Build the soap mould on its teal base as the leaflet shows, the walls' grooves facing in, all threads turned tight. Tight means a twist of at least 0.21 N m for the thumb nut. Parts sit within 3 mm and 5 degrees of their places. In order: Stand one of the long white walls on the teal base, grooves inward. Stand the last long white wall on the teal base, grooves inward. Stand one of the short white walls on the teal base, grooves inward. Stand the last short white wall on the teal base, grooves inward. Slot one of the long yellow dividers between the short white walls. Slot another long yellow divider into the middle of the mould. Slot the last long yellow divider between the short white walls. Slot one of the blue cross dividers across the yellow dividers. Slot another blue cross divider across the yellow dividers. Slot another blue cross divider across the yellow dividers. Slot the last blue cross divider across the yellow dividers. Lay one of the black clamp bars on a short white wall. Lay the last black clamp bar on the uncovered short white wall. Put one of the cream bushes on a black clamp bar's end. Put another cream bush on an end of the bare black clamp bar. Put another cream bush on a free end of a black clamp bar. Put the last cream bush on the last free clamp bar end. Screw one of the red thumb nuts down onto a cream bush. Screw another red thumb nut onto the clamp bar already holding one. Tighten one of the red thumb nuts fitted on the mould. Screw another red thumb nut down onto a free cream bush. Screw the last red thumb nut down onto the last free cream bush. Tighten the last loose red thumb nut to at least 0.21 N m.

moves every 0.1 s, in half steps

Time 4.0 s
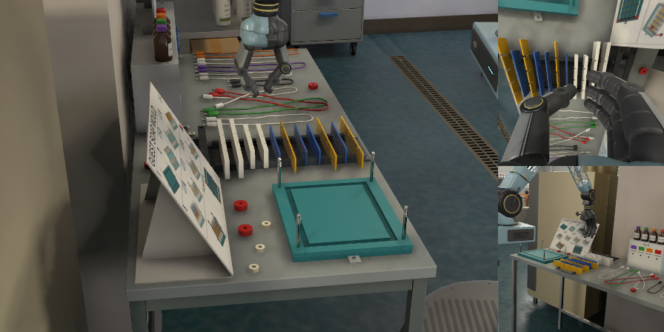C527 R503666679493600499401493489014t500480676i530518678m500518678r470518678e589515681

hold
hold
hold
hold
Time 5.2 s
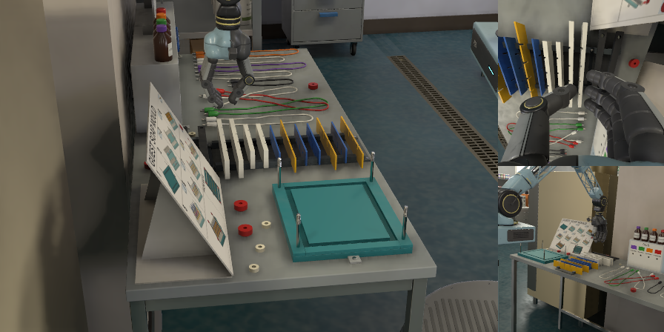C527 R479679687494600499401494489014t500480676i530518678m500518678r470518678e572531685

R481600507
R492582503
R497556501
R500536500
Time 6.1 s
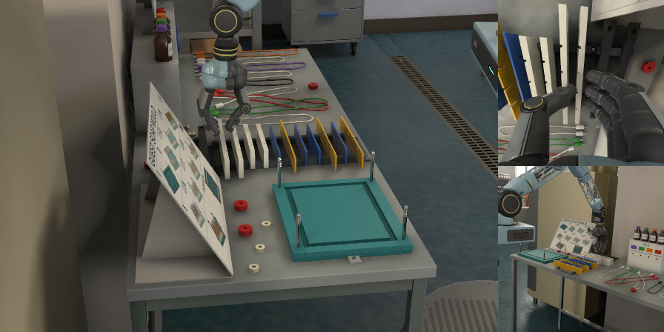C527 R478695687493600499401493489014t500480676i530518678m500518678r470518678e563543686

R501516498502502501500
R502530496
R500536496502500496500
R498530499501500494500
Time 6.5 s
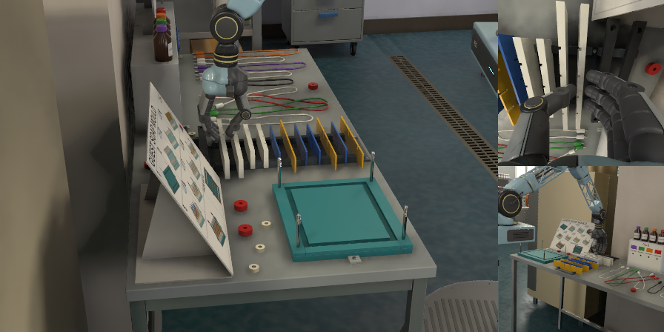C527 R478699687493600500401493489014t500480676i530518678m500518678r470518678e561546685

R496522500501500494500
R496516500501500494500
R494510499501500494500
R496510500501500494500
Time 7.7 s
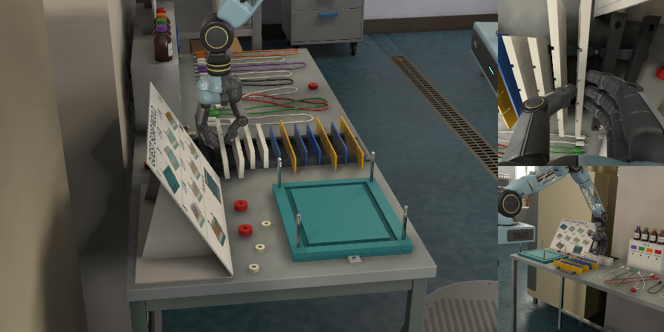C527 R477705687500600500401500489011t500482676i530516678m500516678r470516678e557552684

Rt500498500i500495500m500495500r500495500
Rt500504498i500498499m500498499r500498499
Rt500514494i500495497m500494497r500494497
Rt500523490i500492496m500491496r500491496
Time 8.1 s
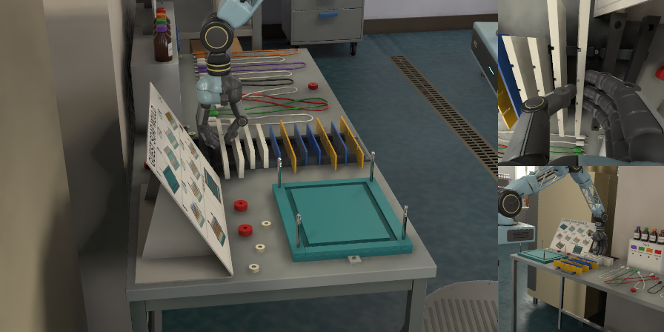C527 R477705687500600500401500489008t500482675i530514678m500513678r470513678e557552684

Rt500524489i500490496m500489496r500490496
R500490500i500489496r500489496
R500478500m500488495r500489495
R501456498t500521490
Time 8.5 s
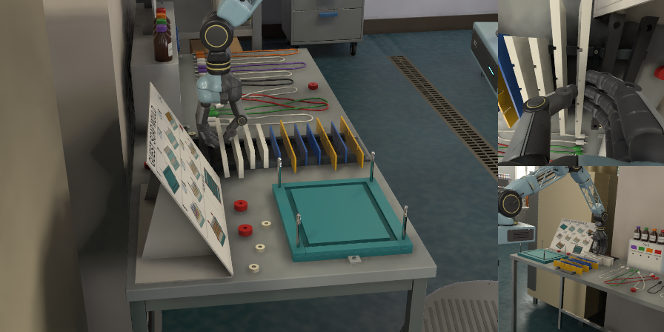C527 R476704687500600500401500489006t500484675i530514678m500514678r470513678e557551684

R504434497
R507408490
R511386481
R519374465
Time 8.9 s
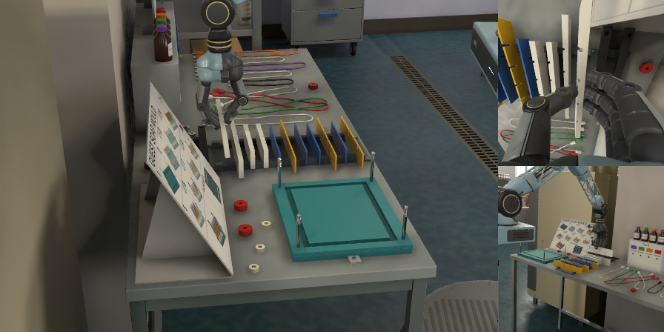C527 R478687685500600500401500489006t500484675i530514678m500513678r470513677e564540683

R526372448
R540386428498500499500
R549404410
R559430393498500499500
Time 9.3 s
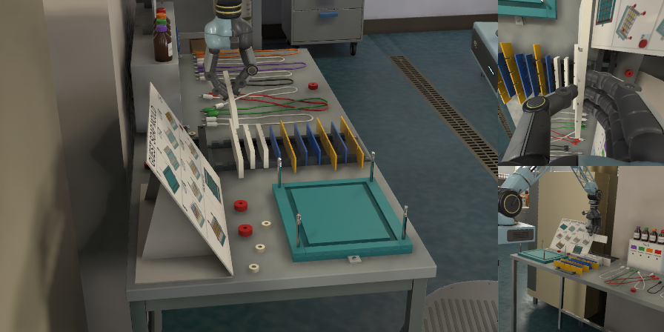C527 R485664672499600500401499489006t500484675i530514678m500513678r470513677e578525677

R563454379497500501500
R567476375
R567490375
R568498373498500499500
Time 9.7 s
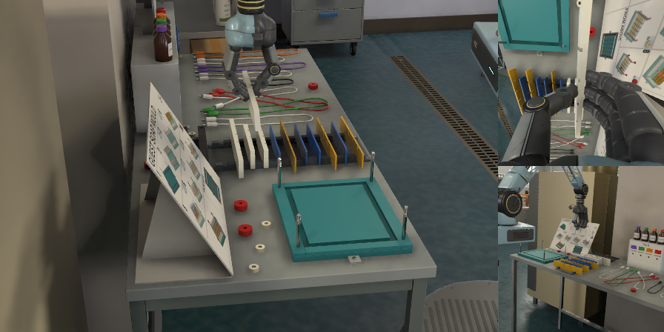C527 R497657648498600499401498489006t500484675i530514678m500513678r470513677e588517667

R568504373
R569516376496498500500
R565532380
R561556389
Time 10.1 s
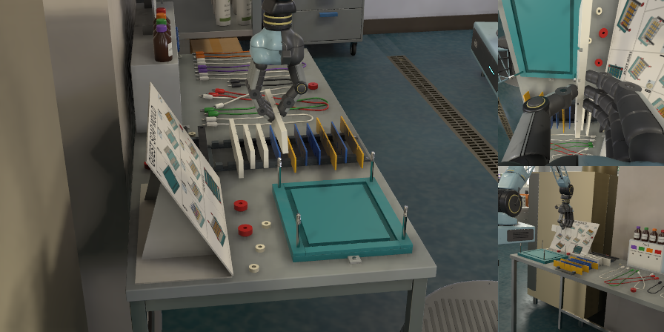C527 R511661622498600497401497489006t500484675i530514678m500513678r470513677e594516657

R554578399497500501500
R544598419
R531610444
R518610466
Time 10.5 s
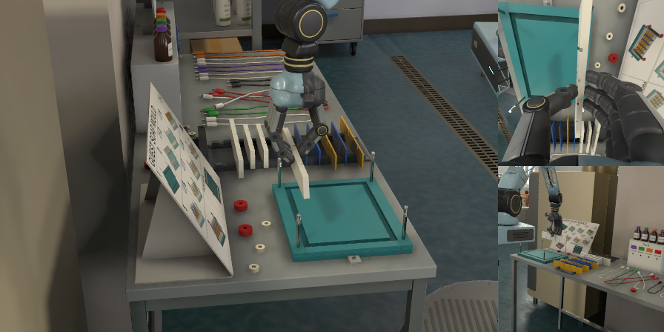C527 R519679605497600496401497489006t500484675i530514678m500513678r470513677e589523644

R510596483
R506572492
R503548499
R500526500
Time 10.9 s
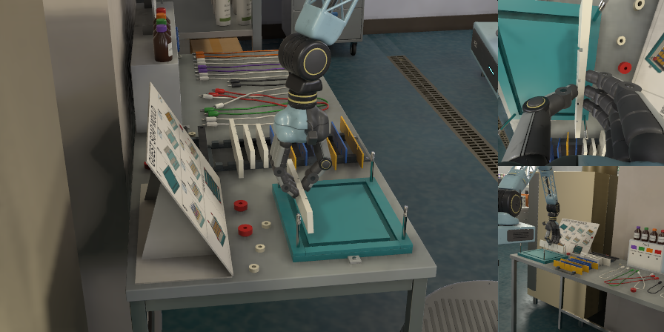C527 R521695603497600496401497489006t500484675i530514678m500513678r470513677e583532639

R499510502
hold
hold
hold
hold
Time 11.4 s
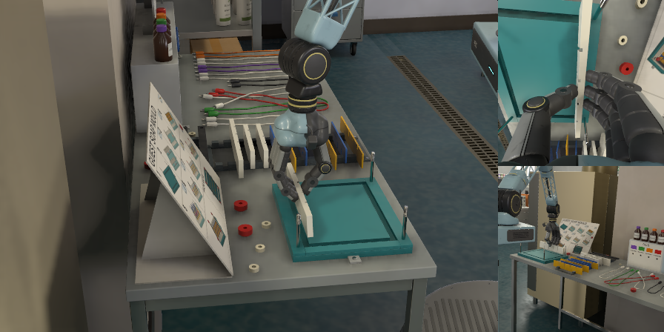C527 R521696603497600496401497489006t500484675i530514678m500513678r470513677e582533639

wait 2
R495508497500500496500
R489516495502500492500
R488516497501500494500
R496510498
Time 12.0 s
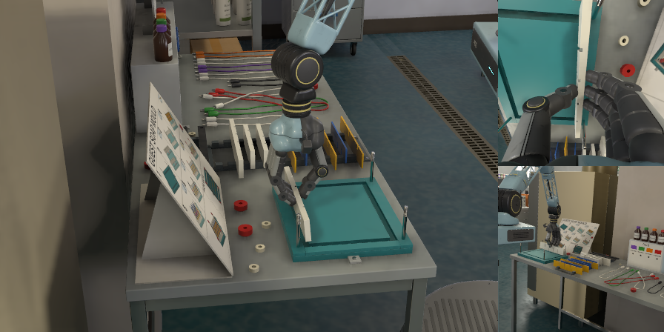C527 R519699602501600496401500489006t500484675i530514678m500513678r470513677e579537639

R502504501
R502504501
R497504501
R496502500
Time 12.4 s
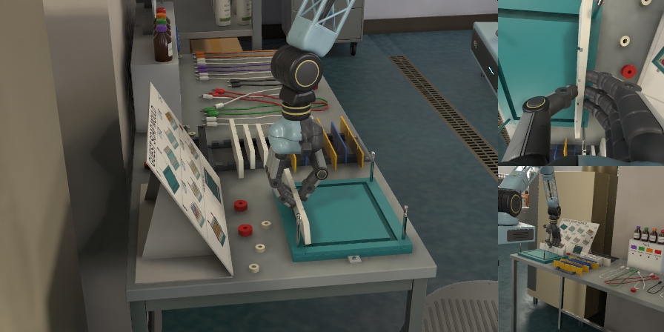C527 R519700602501600496401500489006t500484675i530514678m500513678r470513677e578537639

R495500502i500488495r500489496
R492500503
R495500506
R498502508
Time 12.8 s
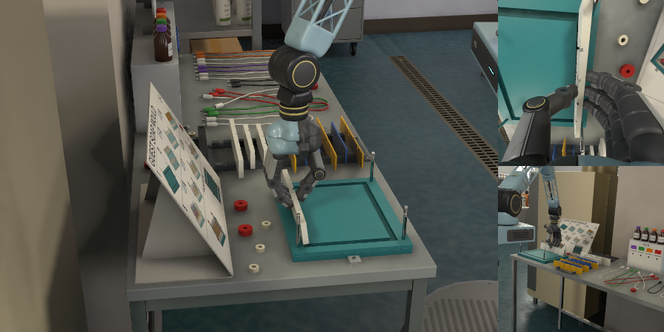C527 R518700602501600496401500489006t500484675i530514678m500513678r470513678e578538639

R502502505502500501500
R504504502504500502500
R505506498504500506500
R510508498504500511500
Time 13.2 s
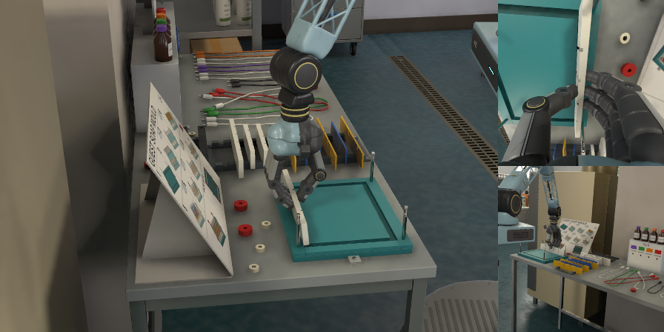C527 R519701603499600498401499489006t500484675i530514678m500513678r470513678e579538637

R510508498502500514500
R510508498502500514500
R507506499500500509500
R504502497
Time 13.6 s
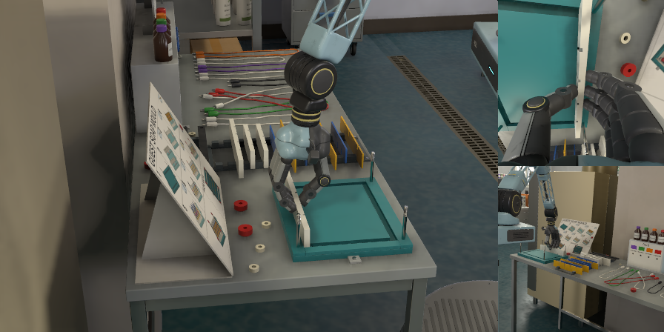C527 R520703602491600499401491489006t500484675i530514678m500513678r470513678e583537632

hold
hold
hold
R500500500t500511496i500494498m500494498r500494498
Rt500500499i500499500m500499500r500499500
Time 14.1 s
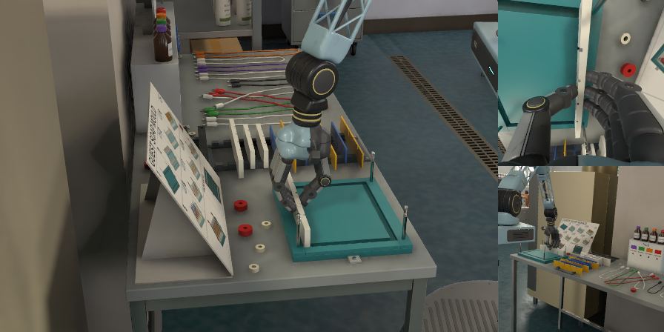C527 R520703602491600499401491489006t500484675i530514678m500514678r470513678e583537632

R500498500t500499500i500501500m500501500r500501500
hold
R500498500t500500499i500501500m500501500r500501500
R500496500i500501500m500501500r500501500
R500494500t500499500i500501500r500501500
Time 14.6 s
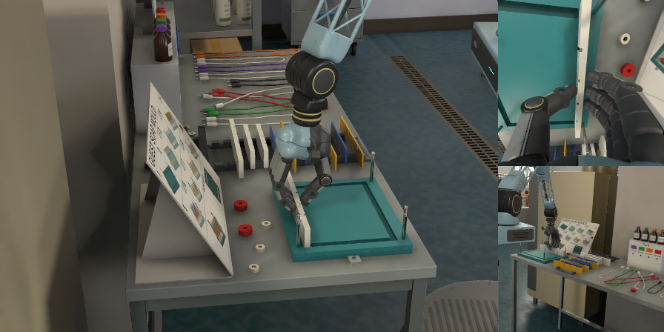C527 R520703602491600499401491489011t500481675i530516678m500515678r470515678e583537632

R500492500
R501482503
R499466506
R492438523i500501500m500502500r500501500
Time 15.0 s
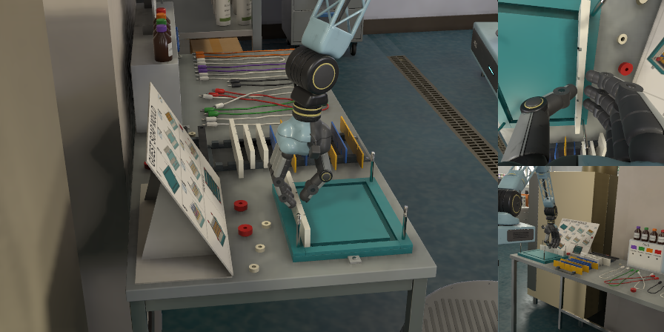C527 R520699603491600499401491489012t500481675i530516678m500516678r470516678e585534633

R481420544r500502500
R468420578
R458436604i500501500
R451456623501500498500
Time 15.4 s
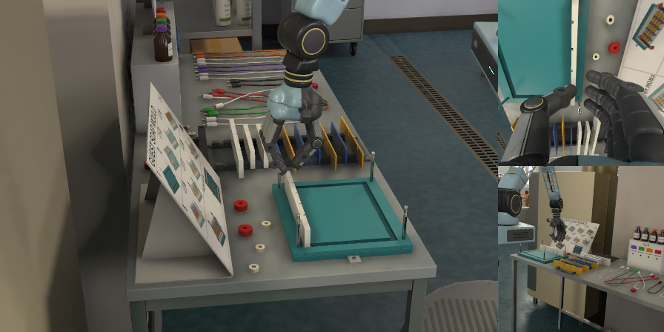C527 R516686613490600499401490489013t500481675i530517678m500518678r470517678e588525645

R447472628t500499501
R447486632501500498500
R447494632501500498500
R447500632
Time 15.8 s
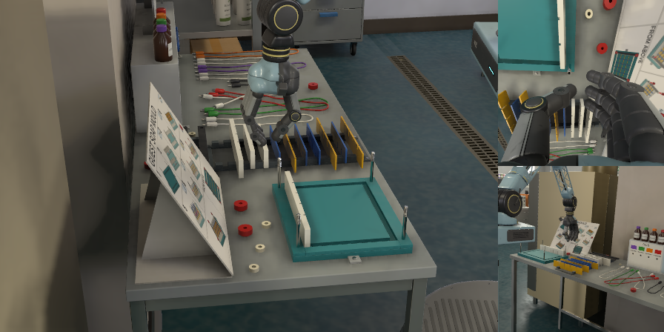C527 R504680642491600499401491489014t500480676i530518678m500518678r470518678e583523662

R447502632501500498500
R447508632
R448512630
R451524623
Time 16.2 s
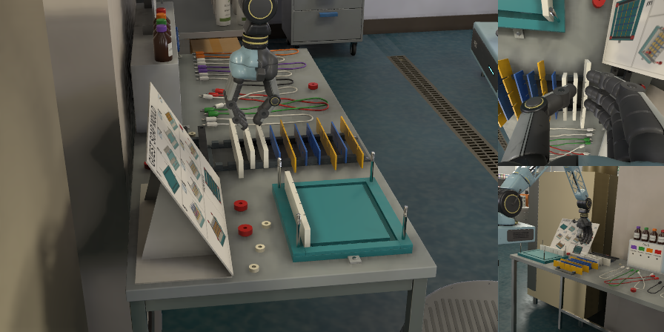C527 R494682668493600499401492489015t500480676i530518678m500518678r470518678e576526677

R456536612
R465550590
R476556561501500498500
R487548532
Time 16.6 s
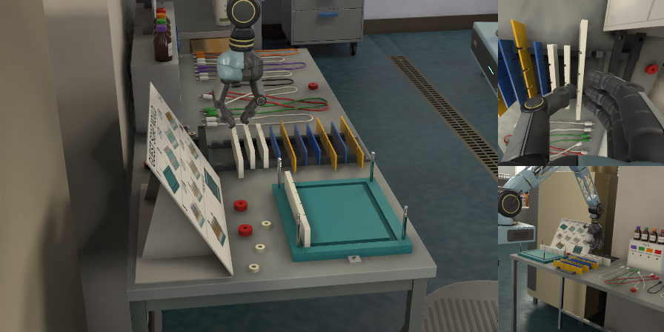C527 R487691687494600499401493489015t500480676i530518678m500518678r470518678e568535688

R494534513
R499518502501500503500
hold
hold
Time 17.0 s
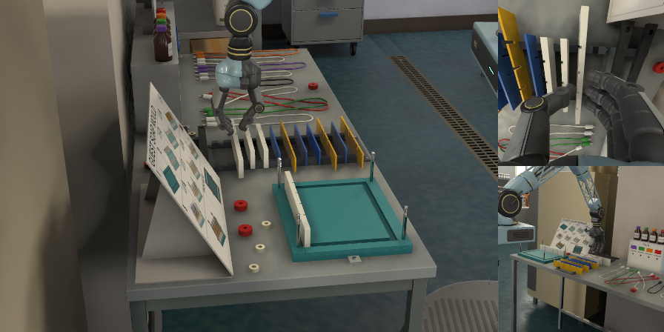C527 R486696688493600499401493489015t500480676i530518678m500518678r470518678e566538689

hold
hold
R499514497500502500500
R500530496
R499538497500502496500
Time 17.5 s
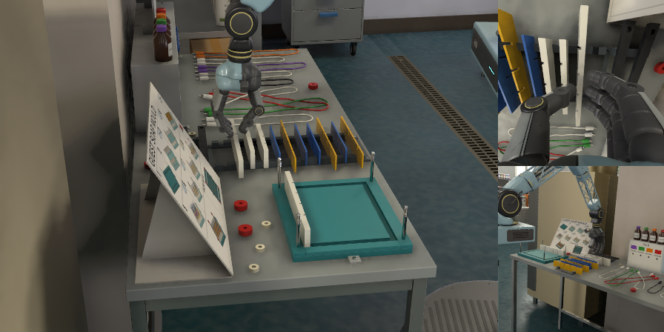C527 R486698688493600499401493489015t500480676i530518678m500518678r470518678e565540688

R496530498501500494500
R496520500501500494500
R494514499501500494500
R494510499501500494500
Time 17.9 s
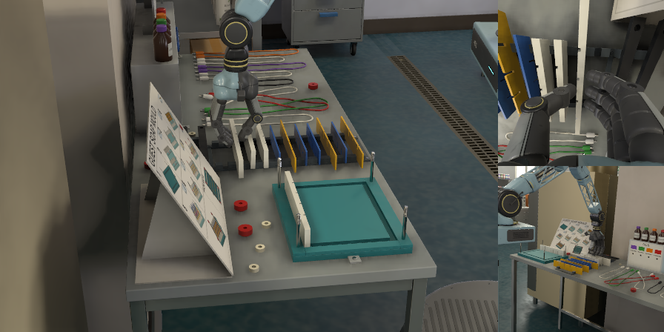C527 R486703688498600500401498489014t500480676i530518678m500518678r470518678e561545688

R496510500
R497506501501500498500
R499502502
R500502500
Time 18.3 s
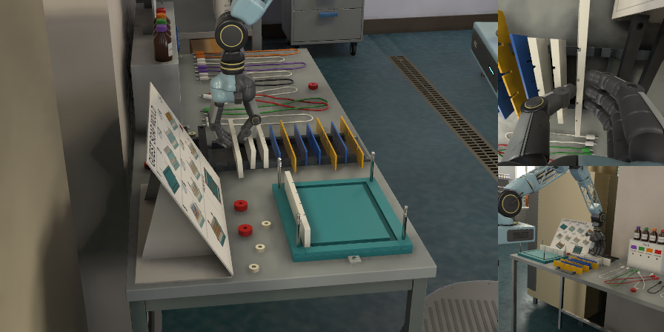C527 R485704688500600500401500489015t500480676i530518678m500518678r470518678e560547687

hold
hold
Rt500500499
hold
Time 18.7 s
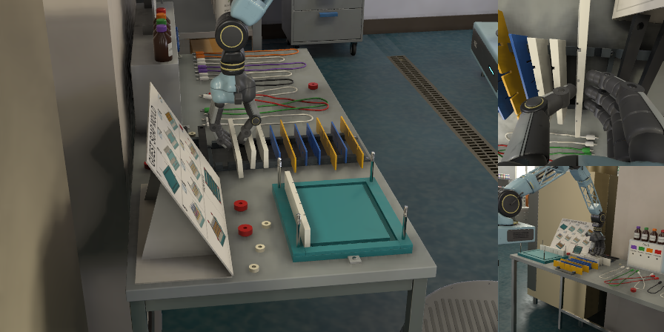C527 R485705688500600500401500489015t500480676i530518678m500518678r470518678e560547687

Rt500504500i500496500m500496500r500496500
Rt500505500i500495500m500494500r500495500
Ri500495500r500495500
Rt500499500i500494500m500498500r500494500
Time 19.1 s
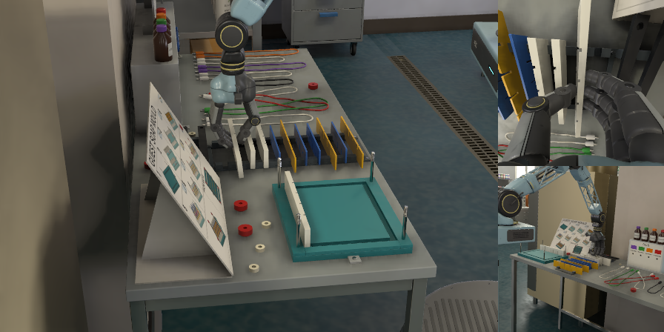C527 R485705688500600500401500489009t500482676i530514679m500514679r470514679e560547687

Rt500509496i500496498m500496498r500496498
R500500500t500518492i500492496m500491496r500492496
Rt500526488i500490495m500488495r500490495
Rt500524489
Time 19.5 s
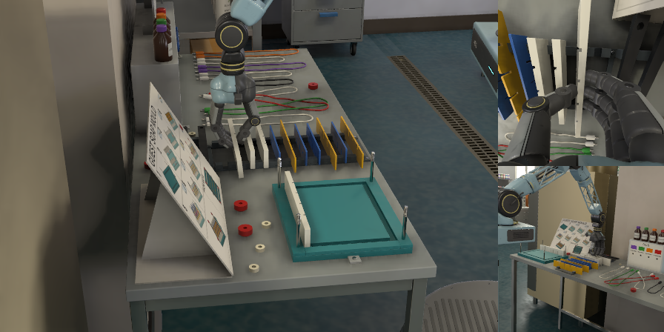C527 R485705688500600500401500489006t500484675i530513678m500513678r470513678e560547687

R500492500i500489495m500488495r500489495
R500480500r500488495
R503458499
R506434496
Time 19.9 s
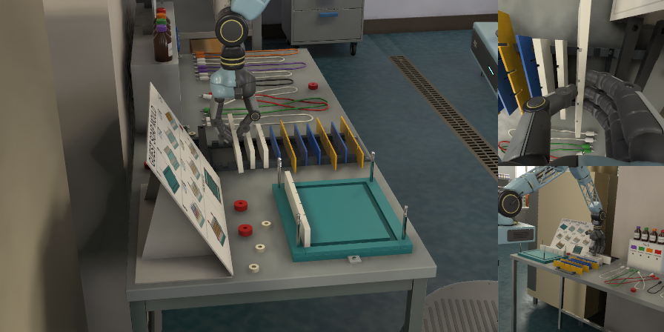C527 R485700688500600500401500489006t500484675i530513678m500513678r470513678e561544687

R513412486500492500500e541442488
R525396474501480498500
R538398461501460498500
R549410452500440500500
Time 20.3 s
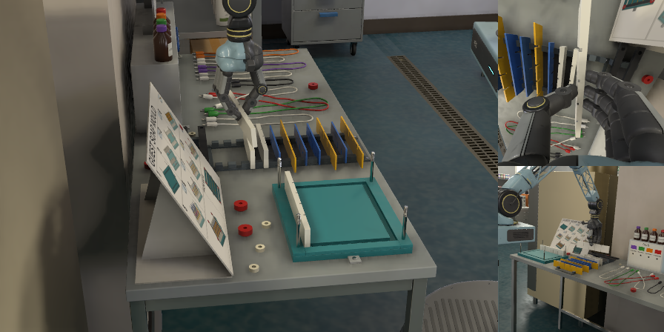C527 R491680682499600500404499471006t500484675i530513678m500513678r470513678e572531686

R559432446498424499500
R563448441499418497500
R567464436499418497500
R570474431499418497500
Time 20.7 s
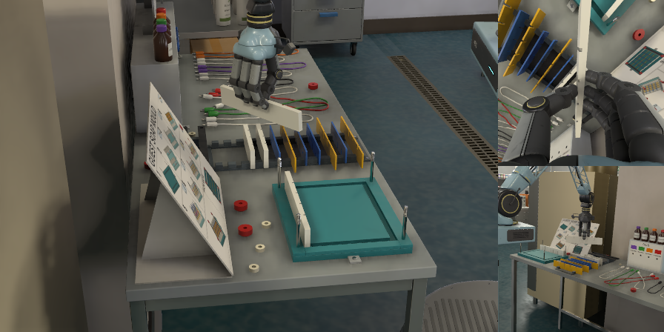C527 R501671671499600499429499429006t500484675i530513678m500513678r470513678e582520688

R572484430499418497500
R573490428499418497500
R573498428499418497500
R571498427498418499500
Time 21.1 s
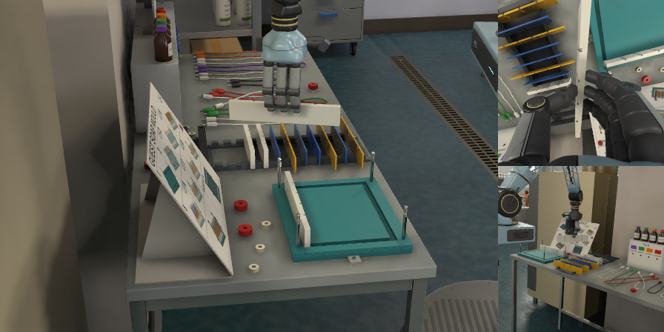C527 R516669657501600499479499402006t500484675i530513678m500513678r470513678e588515688

R573500428499418497500
R573498428499418497500
R573500428499418497500
R573498428499420497500
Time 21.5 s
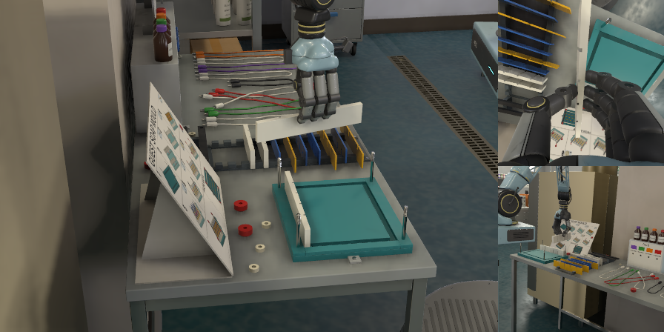C527 R532669641502600500542499409006t500484675i530513678m500513678r470513678e591513687

R576500427499422497500
R578504424499422497500
R579510425499422497500
R577516425501422498500
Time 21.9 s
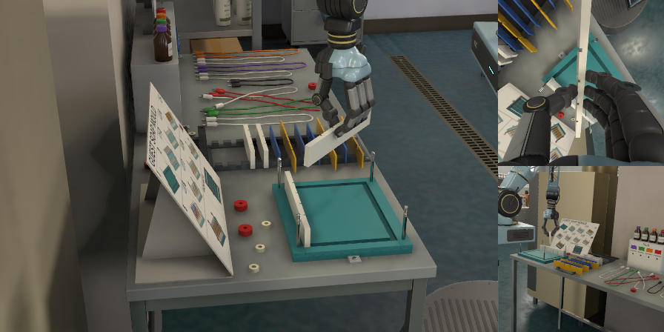C527 R548670626503600501583498445006t500484675i530513678m500513678r470513678e592513684

R573526428501422498500
R570538431501422498500
R562554438500426496500
R553568448499434497500
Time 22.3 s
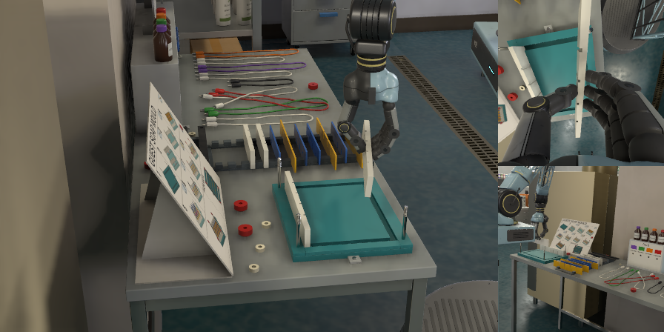C527 R561679613504600504600496495006t500484675i530513678m500513678r470513678e586517677

R541578460499452497500
R528578473500476500500
R515564487
R506546496
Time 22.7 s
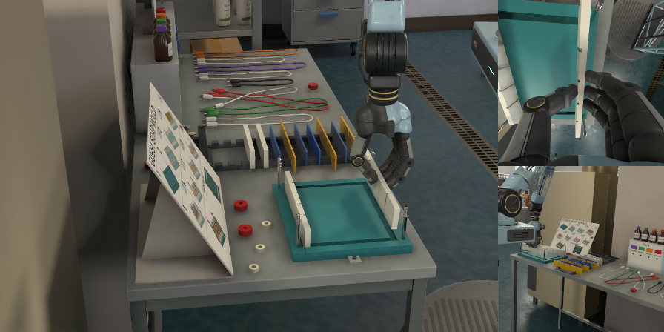C527 R566694608504600505599496511006t500484675i530513678m500513678r470513678e577527667

R502524501
R501510503
hold
hold
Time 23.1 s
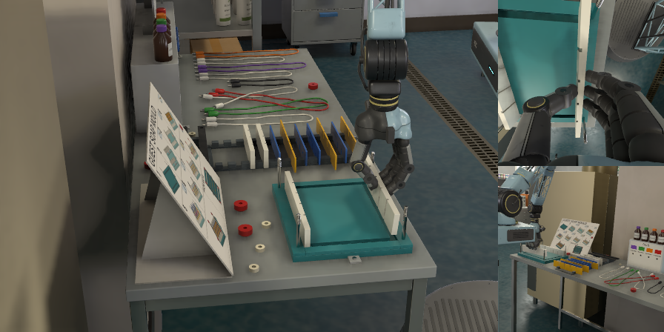C527 R566696608503600504599496510006t500484675i530513678m500513678r470513678e576529665

hold
hold
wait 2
R501508503499498506500
R505518504498498508500
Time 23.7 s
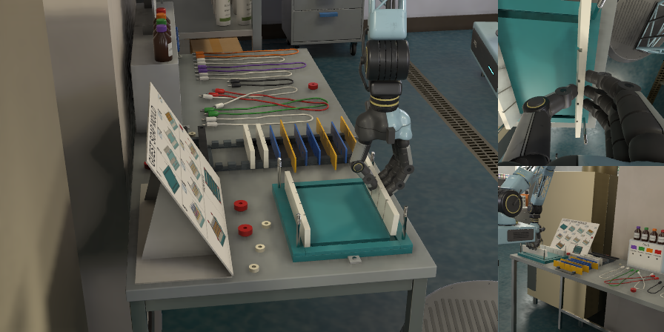C527 R566697608501600504599498511006t500484675i530513678m500513678r470513678e577528664

R507518503
R504510502498500504500
R499506502
hold
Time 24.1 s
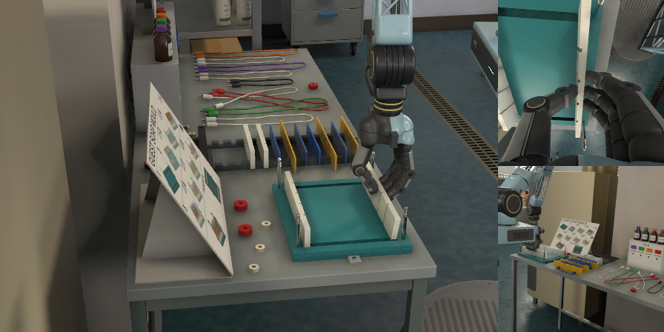C527 R566700608499600503599501511006t500484675i530513678m500513678r470513678e578528660

R503502499
R504502502
R506500501
R507500499
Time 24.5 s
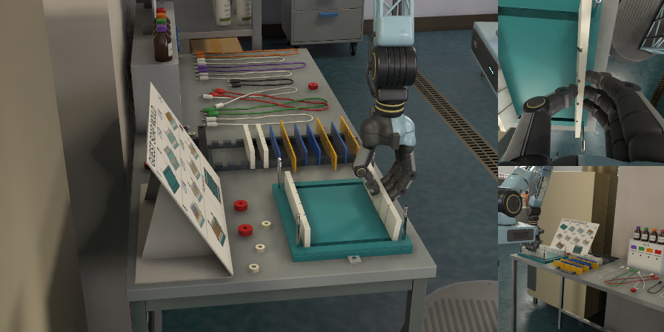C527 R567700608499600503599501511006t500484675i530513678m500513678r470513678e578528659

R504500495
R503502495
R500504496498500499500
R498506499496500498500
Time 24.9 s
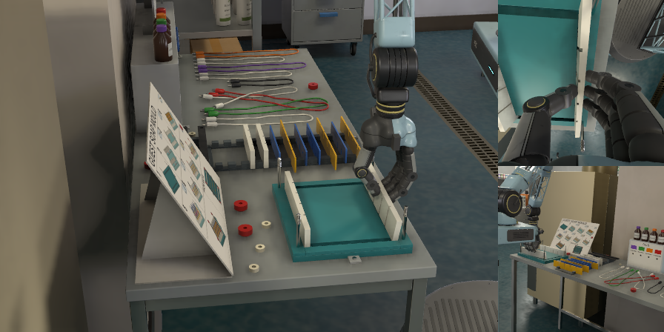C527 R567701608499600503599501511006t500484675i530513678m500513678r470513678e578529658

R496506500496500494500
R494506499496500489500
R489508499498500486500
R490510502498500486500
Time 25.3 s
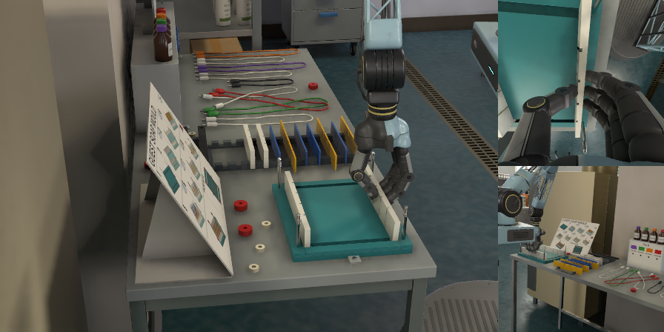C527 R566702608505600501599495511006t500484675i530513678m500513678r470513678e573533664

R493506501498500490500
R497504501
hold
hold
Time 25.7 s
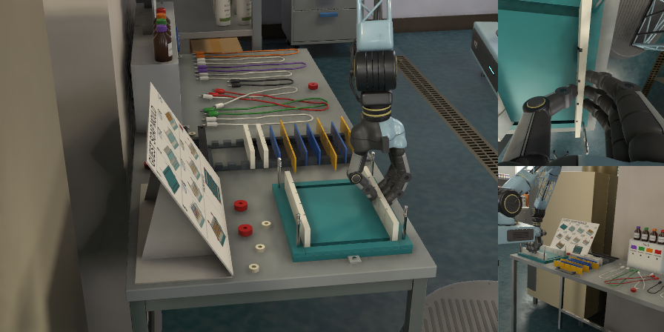C527 R566703608509600501599491511006t500484675i530513678m500513678r470513678e569536668

hold
Rt500512495i500494498m500494498r500494498
R500500500t500500499i500499500m500499500r500499500
R500498500t500499500i500501500m500501500r500501500
hold
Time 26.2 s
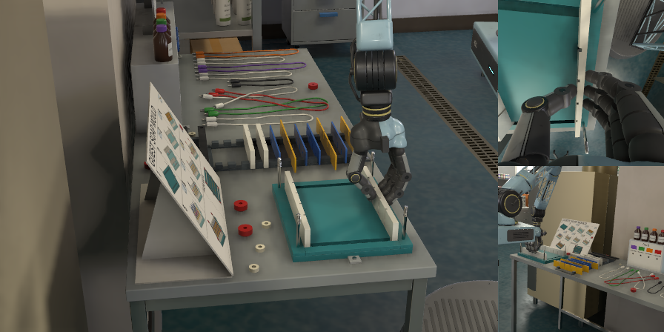C527 R566703608509600500599491511009t500481676i530515678m500514678r470514678e569536669

R499498502t500500499i500501500m500501500r500501500
Ri500501500m500501500r500501500
R502496501t500499500i500502500m500502500r500502500
R502492501t500499500
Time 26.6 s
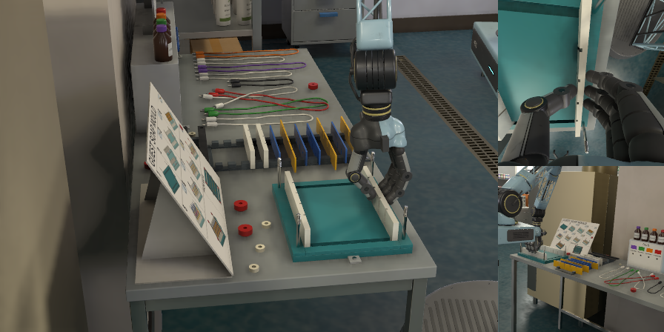C527 R566702608509600500599491511012t500481675i530516678m500516678r470516678e569536669

R500480500
R496466503500502500500
R486452516500518500500
R474446532500536500500m500501500r500501500
